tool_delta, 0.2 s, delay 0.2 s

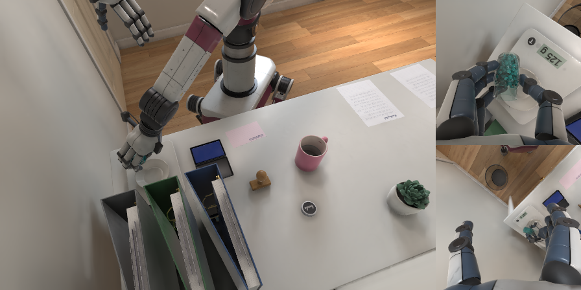R -287 379 661, 0 100 0, 89 0 -45, 126, tips 0 -75 145, 23 74 147, 0 74 147, -23 74 147. L -283 635 393, -49 86 -12, 55 41 73, 36, tips 0 25 144, 23 -25 147, 0 -28 147, -23 -7 144. Camera 729, -5 82 57, 100 6 0

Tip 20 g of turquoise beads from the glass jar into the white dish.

R500500500 L500500499500500500485t500479492i500514496m500514497r500505498
